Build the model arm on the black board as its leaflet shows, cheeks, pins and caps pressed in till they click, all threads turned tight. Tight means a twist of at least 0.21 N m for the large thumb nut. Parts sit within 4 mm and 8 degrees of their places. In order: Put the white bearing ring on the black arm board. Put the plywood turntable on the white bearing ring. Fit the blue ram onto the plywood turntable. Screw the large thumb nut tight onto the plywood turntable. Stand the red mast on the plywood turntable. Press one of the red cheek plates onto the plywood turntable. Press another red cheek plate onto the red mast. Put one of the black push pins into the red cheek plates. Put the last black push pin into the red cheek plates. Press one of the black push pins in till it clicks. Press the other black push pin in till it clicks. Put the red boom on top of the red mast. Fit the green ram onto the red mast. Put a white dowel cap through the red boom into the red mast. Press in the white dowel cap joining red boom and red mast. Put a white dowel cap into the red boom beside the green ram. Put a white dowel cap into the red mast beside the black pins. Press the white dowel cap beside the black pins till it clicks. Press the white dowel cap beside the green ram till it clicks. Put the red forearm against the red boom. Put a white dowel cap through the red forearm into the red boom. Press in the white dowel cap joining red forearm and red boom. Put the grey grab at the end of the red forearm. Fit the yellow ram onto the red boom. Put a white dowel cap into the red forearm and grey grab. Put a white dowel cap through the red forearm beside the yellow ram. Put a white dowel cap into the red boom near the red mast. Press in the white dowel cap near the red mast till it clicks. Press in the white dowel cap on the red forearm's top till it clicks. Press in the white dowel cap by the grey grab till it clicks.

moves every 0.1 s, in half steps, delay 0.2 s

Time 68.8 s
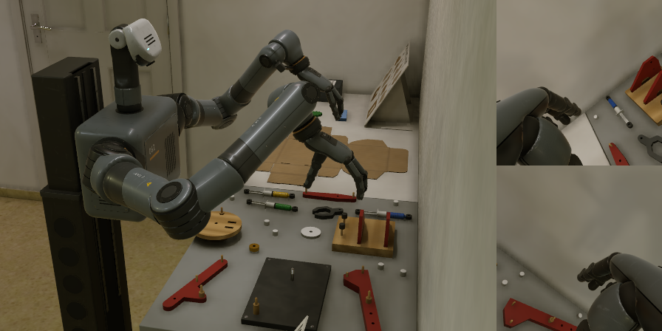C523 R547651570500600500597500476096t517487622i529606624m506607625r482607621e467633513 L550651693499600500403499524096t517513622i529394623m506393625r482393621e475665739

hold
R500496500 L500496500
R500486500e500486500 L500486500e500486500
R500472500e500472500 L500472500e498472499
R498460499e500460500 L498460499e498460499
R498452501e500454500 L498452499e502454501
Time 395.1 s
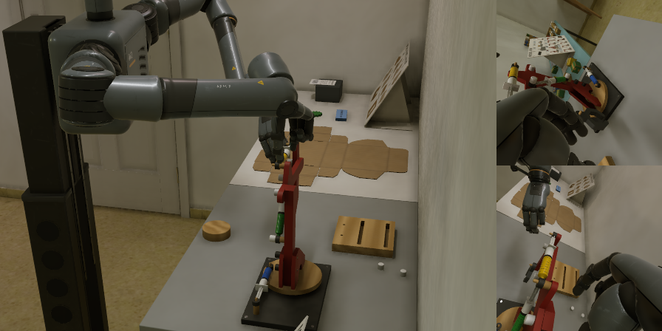C523 R520627566499600500556500583035t517511623i527581625m506544575r487541566e433575503 L520667651541590489518504598030t517477623i526430625m506430624r487460566e470568739

L500500500500500500500
hold
hold
B501500500
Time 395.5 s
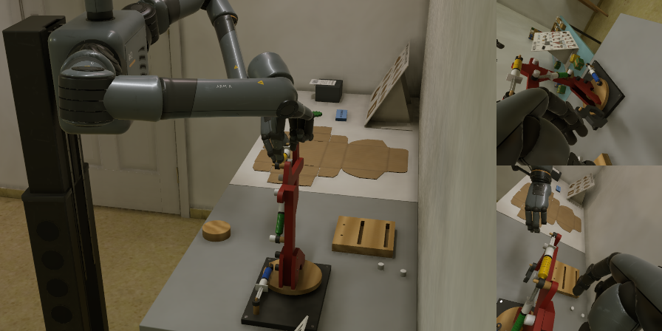C523 R520627566499600500556500583035t517511623i527581625m506544575r487541566e433575503 L520667651540591489517504599030t517477623i526430625m506430624r487460566e470568739

B509500500
B523500500
B537500500
B546500501
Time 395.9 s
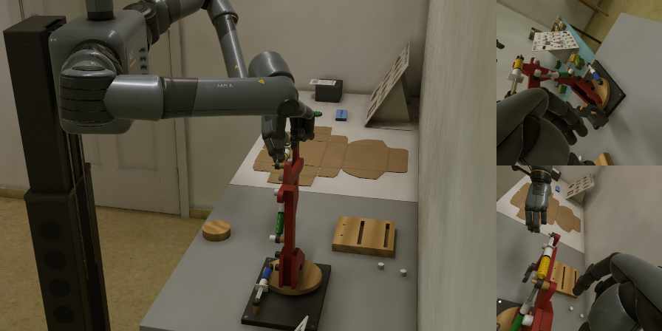C523 R522627566500600500556500583035t517511623i527581625m506544575r487541566e435575503 L522667651541591489517504599030t517477623i526430625m506430624r487460566e472568738

B549500501
B545500501
B534500501
B519500500
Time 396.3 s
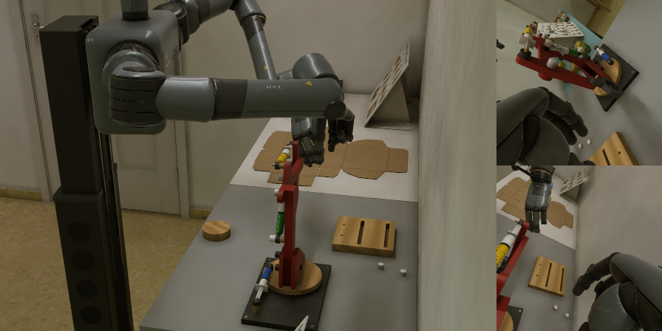C523 R547628565499600500556500583035t517511623i527581625m506544575r487541566e459575502 L547668650539591490516504599030t517477623i526430625m506430624r487460566e495568737

hold
hold
hold
hold
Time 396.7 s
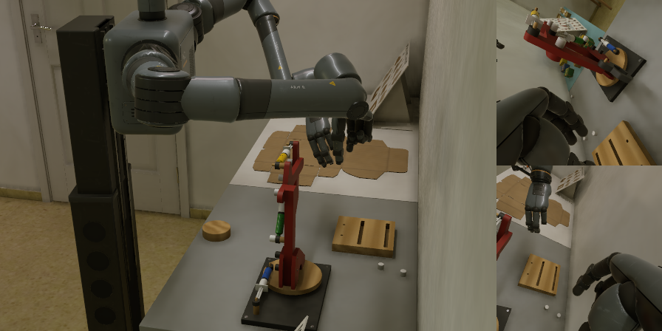C523 R550627565499600500556500583035t517511623i527581625m506544575r487541566e463575501 L550667650540591489516504599030t517477623i526430625m506430624r487460566e500568737

hold
hold
hold
hold
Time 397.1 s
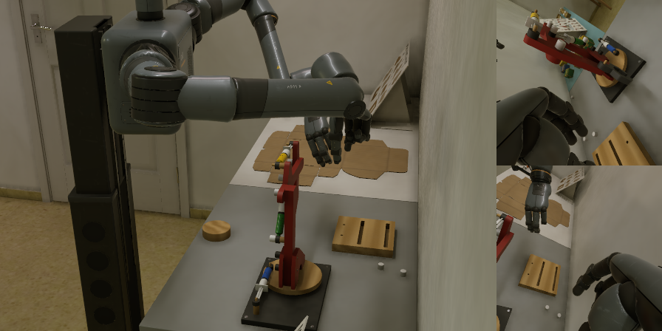C523 R551628565499600500556500583035t517511623i527581625m506544575r487541566e463575501 L550668650540591490516504599030t517477623i526430625m506430624r487460566e500568737

hold
hold
R521526494497500497500t500506500i500494500
R541554488494500494500t500511500i499489500
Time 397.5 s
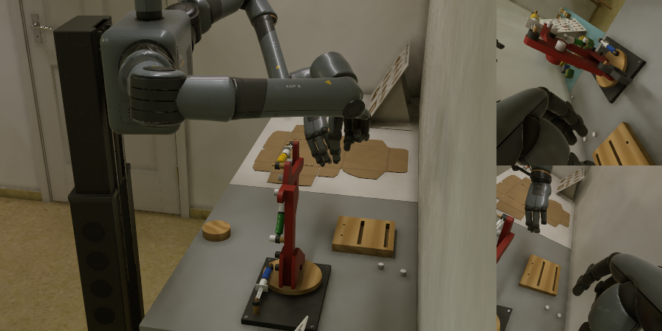C523 R550627565499600500556500583035t517511623i527581625m506544575r487541566e463575501 L550667650540591489517504599030t517477623i526430625m506430624r487460566e500568737

R560574489488500490500t500512500i499488500
R571588488483502486500t500510500i500494500
R560600481479506479500t500502500i500496500
R542608471476512470500t500502500
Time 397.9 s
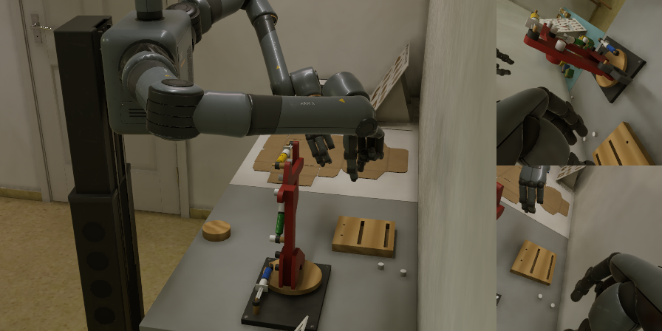C523 R562643562506599492557503582017t517523624i526569625m506544575r487541566e472583503 L550667649540591490516504599030t517477623i526430625m506430624r487460566e500568737

R524608457478514462500t500501499i499495499
R513608445483512459500t501511498i499488497m500500498r500500498
R511606436489506461500t500502500i500497500m500500501r500499500
R511600436492502464500t500508498i499494498m500500499r500500499
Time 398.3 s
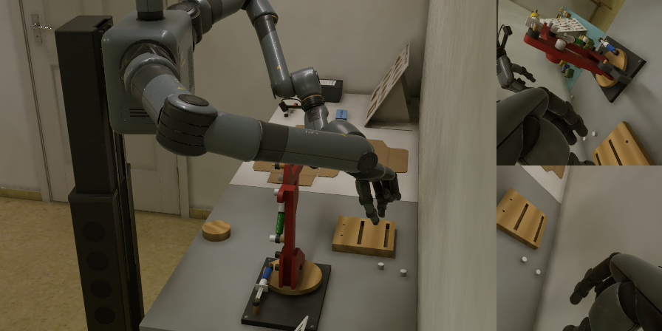C523 R570667552529592475564500576010t517527623i525563624m506544574r487541566e472590503 L550667650540591489516504599030t517477623i526430625m506430624r487460566e500568737

R508572452497502476500t500496501i501507501m500500501r500500501e492524500
R504540474500500487500t500496501e503508503
R505524485499498491500e510498503
R507524492499498491500i500502501e499526504 Le502500501
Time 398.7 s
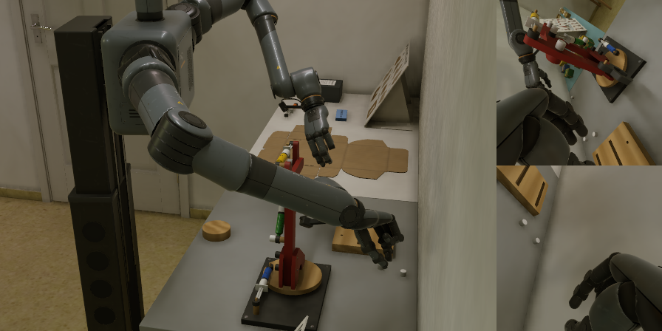C523 R572682542544585472565491576007t517530623i525562624m506544574r487540566e470595503 L550667649540591490517504599030t517477623i526430625m506430624r487460566e500568737

R508524488500498494500e456584505
R504524480502498494500e445594508
R500526473500500492500e452580514
R503524478499500491500
